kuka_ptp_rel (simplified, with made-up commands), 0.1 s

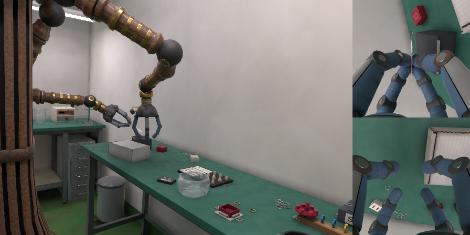R joints 24 66 -113 100 57 -76 19, 554 1 977, 6 -5 -100, 40 92 -2, 58, tips 0 -39 179, 38 0 179, 0 39 179, -38 0 179. L joints -28 -33 32 115 49 -30 7, 551 299 998, 84 -27 -48, -54 -56 -63, 3, tips 0 12 177, 12 0 177, 1 -11 178, -11 0 177. Torso joints 619. Base. Camera -51 -1320 1270, 51 85 -12, 86 -51 6

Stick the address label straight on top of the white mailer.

R: GRIP(58.3)
L: PTP_REL {A1 -3.85, A2 -1.87, A3 1.87, A4 -0.02, A5 6.13, A6 -1.28, A7 -5.55}
L: GRIP(0.0)
